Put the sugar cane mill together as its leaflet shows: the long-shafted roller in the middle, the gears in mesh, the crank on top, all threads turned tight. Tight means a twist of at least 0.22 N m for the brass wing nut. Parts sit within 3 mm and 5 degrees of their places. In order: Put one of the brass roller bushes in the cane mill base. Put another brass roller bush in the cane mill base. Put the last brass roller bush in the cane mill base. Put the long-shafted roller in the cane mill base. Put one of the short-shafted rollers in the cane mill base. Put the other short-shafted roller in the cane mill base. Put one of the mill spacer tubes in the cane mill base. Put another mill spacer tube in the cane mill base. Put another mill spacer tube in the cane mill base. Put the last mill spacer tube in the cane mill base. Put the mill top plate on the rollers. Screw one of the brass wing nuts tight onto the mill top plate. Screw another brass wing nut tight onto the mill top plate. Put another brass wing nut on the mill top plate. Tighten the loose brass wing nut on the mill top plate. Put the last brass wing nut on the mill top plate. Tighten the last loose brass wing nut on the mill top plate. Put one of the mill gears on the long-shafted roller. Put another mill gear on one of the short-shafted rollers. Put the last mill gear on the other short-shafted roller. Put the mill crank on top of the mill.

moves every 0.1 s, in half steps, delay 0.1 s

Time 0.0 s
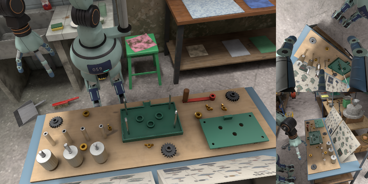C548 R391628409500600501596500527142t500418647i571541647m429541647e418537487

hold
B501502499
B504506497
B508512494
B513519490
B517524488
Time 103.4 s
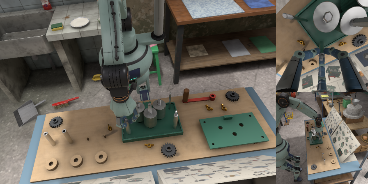C548 R476670365501600502557501418012t500486646i511507646m487507646e471554433

R500508500
hold
R500500500
hold
Rt500506497i494496497m507495496
Rt500502499i498499499m503498499
R500498500t500499500i501501500m499501500
Rt500497500i503502500m497502500
R500498500t500496500i504502500m496502500
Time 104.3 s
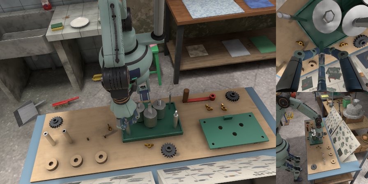C548 R476670365501600502557501418015t500484646i513508647m486508647e471554433

R500496500
Ri503502500m498501500
R500498500t500499500i502501500m499501500
R500494500t500499500
R500478500m500501500
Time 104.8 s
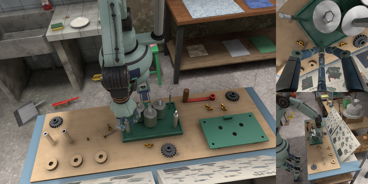C548 R476670365501600502557501418023t500481646i517510646m482509646e471554434

R498462500i501500500
R494456500
R490456499
R488468499
R484480499
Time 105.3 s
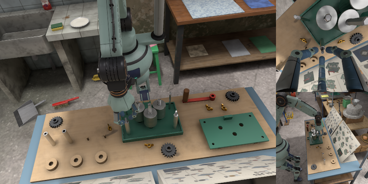C548 R474660365501600502557501418024t500480646i518510646m482510647e470550438

R464482496
R440478495500498500500
R410486491
R389500488500498502500t500498500i501501500m499501500
R379512487498496502500
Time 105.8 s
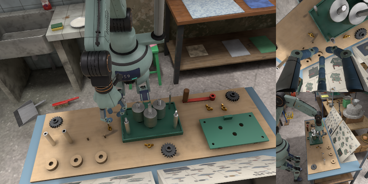C548 R458655363502600502558500418024t500480646i518510646m482510647e463551438

R372518489498496502500
R372520489498496502500
R379522487
R389524488500496502500
R406528491
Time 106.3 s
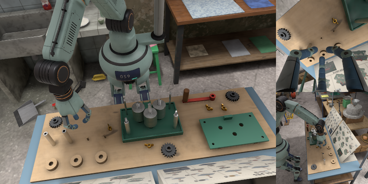C548 R424660360502600501560500420027t500478646i519511646m481511647e449558431

R434526494498498502500
R462520496
R484512499
hold
hold
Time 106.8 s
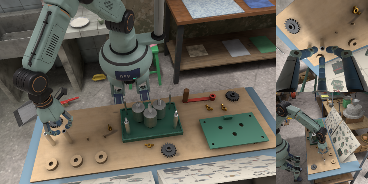C548 R411665359501600500562499421027t500478646i519511646m481511647e444562429

hold
hold
R502518500
R504536500
R502540500
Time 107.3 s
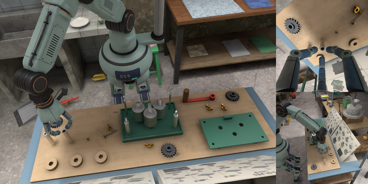C548 R412668359501600500562499421027t500478646i519511646m481511647e444563428

R500532500
R500520500
hold
hold
Rt500505500i495497500m505497500
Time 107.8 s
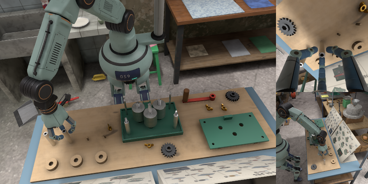C548 R412674359501600500562499421027t500478646i519511646m481511647e443565426

Rt500511500i490494500m509494500
Rt500503500i498499499m502499499
Rt500504498i494496497m507496497
Rt500501499i497498498m503498498
Rt500506498i492496497m508496497
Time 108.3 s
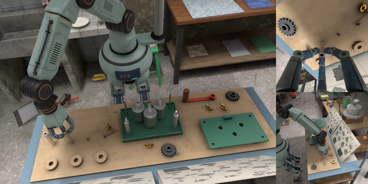C548 R412674359501600500562499421014t500484646i513507646m487507646e443565426

Rt500508497i489494495m510494495
Rt500509497i489494495m511494495
hold
hold
Rt500508496
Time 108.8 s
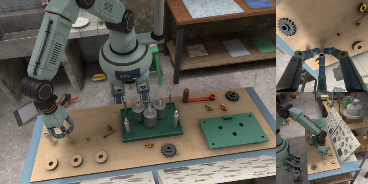C548 R412674359501600500562499421012t500486646i512507646m488507646e443565426

Rm511493494
hold
R500498500
R500482500
R502462502
R516454509
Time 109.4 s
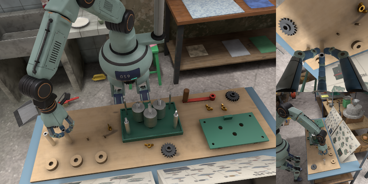C548 R412670359501600500562499421012t500486646i512507646m488507646e444563428

R535456518500498500500
R562454530500494500500
R584452541500492500500
R597448550502490500500
R599448552502490500500
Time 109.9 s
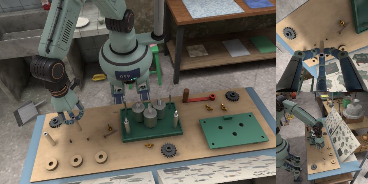C548 R430657368500600499566500425012t500486646i512507646m488507646e455550440

R601446550502490498500
R603446550502492498500
R605446552500492498500
R603448552500490498500
R595454547502490498500
